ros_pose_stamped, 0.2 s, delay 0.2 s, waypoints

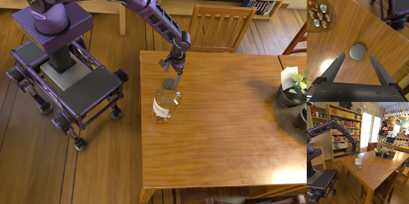R 535 266 771, -1 -1 -100, -94 34 0, 80. Camera 864 -363 1717, -27 42 -87, 73 67 10
pose: {position: {x: 0.5353, y: 0.2658, z: 0.7711}, orientation: {x: 0.575, y: -0.818, z: 0.002, w: 0.006}}
gripper: {position: 0.0797}

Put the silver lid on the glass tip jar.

pose: {position: {x: 0.5349, y: 0.2665, z: 0.7563}, orientation: {x: 0.575, y: -0.818, z: 0.002, w: 0.004}}
gripper: {position: 0.0800}
